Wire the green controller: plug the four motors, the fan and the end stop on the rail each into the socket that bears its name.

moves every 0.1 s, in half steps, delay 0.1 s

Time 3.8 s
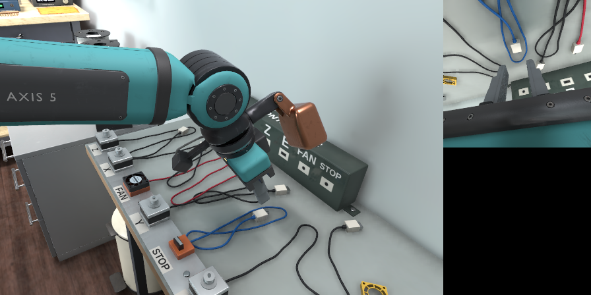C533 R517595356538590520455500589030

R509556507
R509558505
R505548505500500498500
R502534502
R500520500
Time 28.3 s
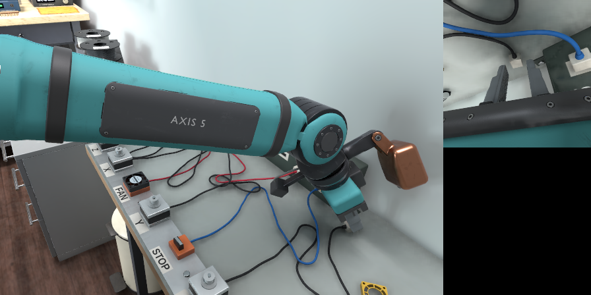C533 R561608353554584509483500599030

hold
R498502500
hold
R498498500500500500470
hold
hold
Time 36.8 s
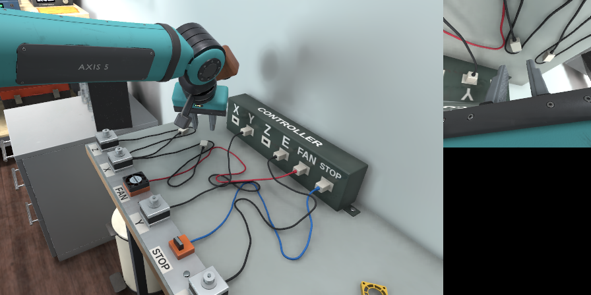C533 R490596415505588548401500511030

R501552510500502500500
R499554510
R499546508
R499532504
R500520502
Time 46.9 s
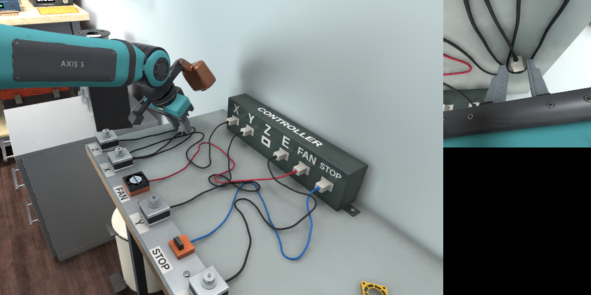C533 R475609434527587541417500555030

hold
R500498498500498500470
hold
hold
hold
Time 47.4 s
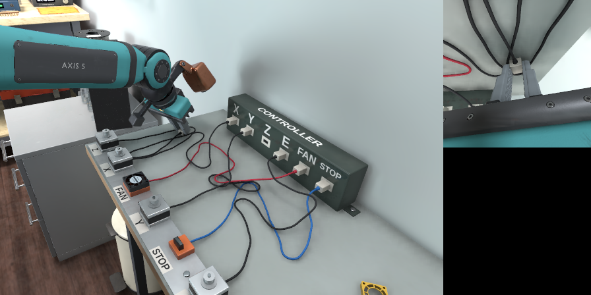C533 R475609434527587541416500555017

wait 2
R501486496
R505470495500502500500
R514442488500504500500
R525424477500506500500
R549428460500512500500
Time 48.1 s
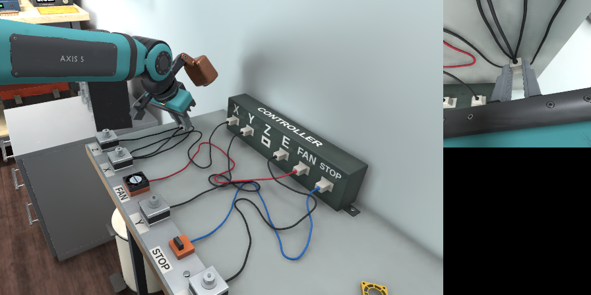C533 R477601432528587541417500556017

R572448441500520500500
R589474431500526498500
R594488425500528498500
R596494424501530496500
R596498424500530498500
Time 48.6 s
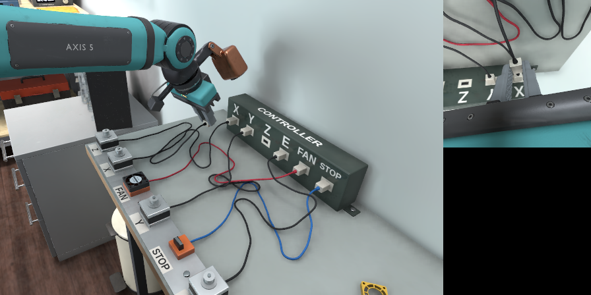C533 R497594418535587535429499571017

R598500424500528498500
R596504429500524498500
R585512450500520498500
R570522475500514498500
R549526494
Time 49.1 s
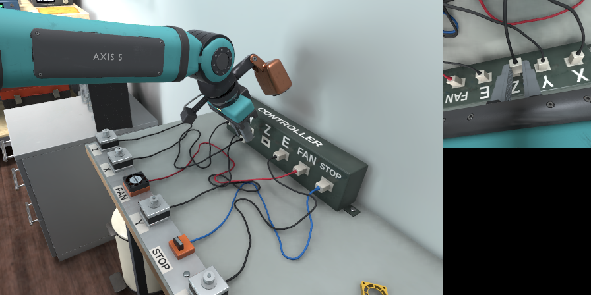C533 R518596405541586529443499582017

R530522504
R512510503
hold
hold
hold
hold
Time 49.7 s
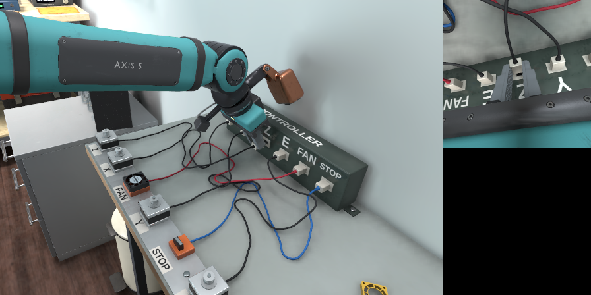C533 R522600405542586529444500583017

hold
R496498499
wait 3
R500496500
R502496502498500502500
R503496504
R507496507498500502500
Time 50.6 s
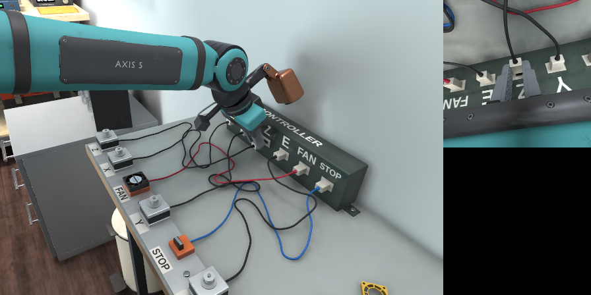C533 R522600406541587528444500583017

R507496507
R507496505
R507496505
R511498507
R513498508
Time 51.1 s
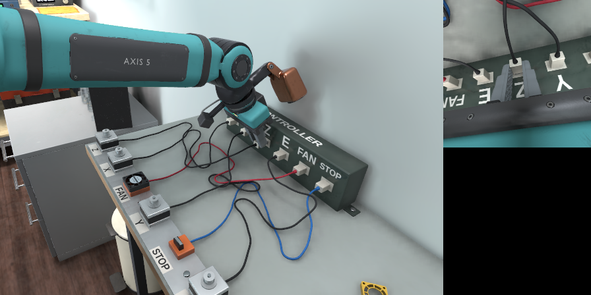C533 R523599407540588527444500583017

R515498510
R517498512
hold
hold
R500498500500500498500
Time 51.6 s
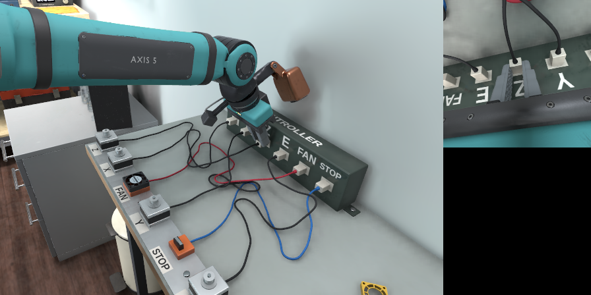C533 R524599408539588526444500583017

R500498500502500498500
hold
hold
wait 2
R500498500502500496500
R498498498502500496517
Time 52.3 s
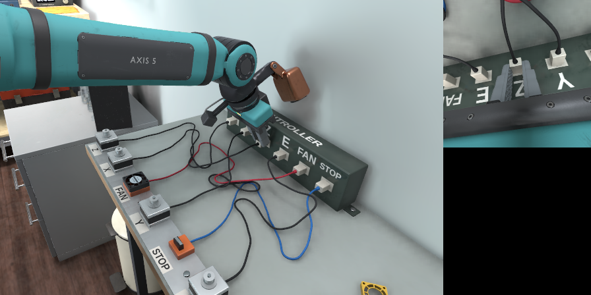C533 R524599408540588527444500583017

hold
hold
hold
R496494499
R494488497
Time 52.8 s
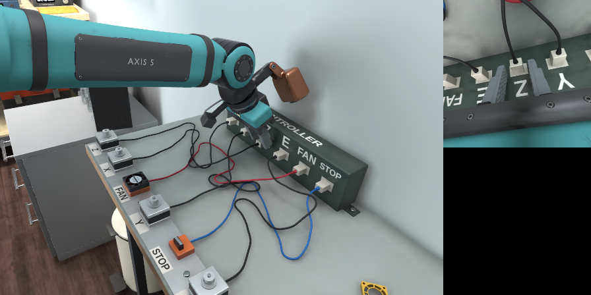C533 R524599408541587527444500583034

R491480495
R483466490
R476450485
R465434477
R457424470
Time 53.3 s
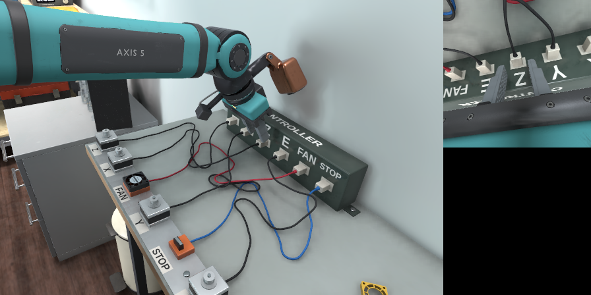C533 R521593406541587527444500583034

R455428470
R461438473
R470456482
R479470487
hold
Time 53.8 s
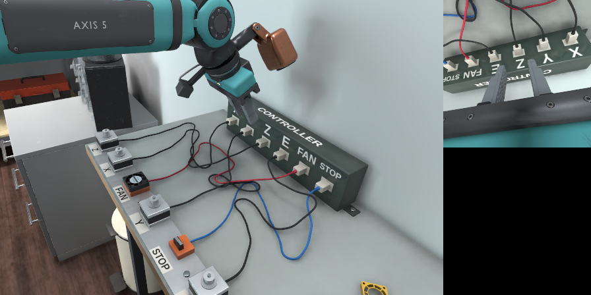C533 R513579400541587528444500583034

hold
hold
hold
hold
hold
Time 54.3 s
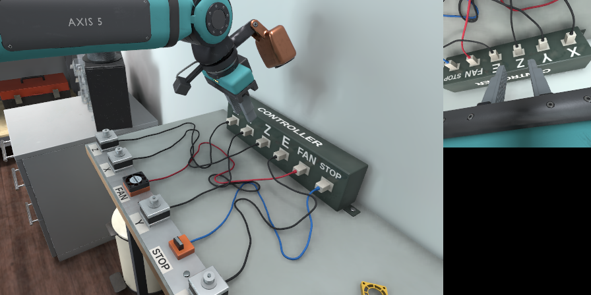C533 R512578400541587527444500583034

hold
hold
hold
hold
hold
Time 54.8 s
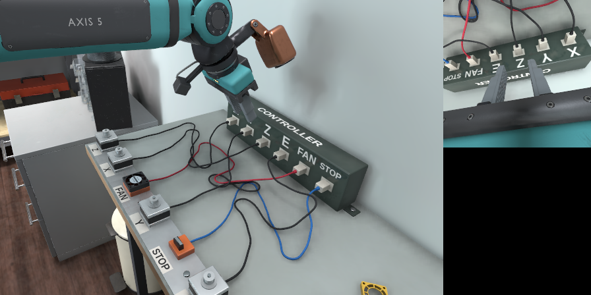C533 R512578399541587527444500583034

done
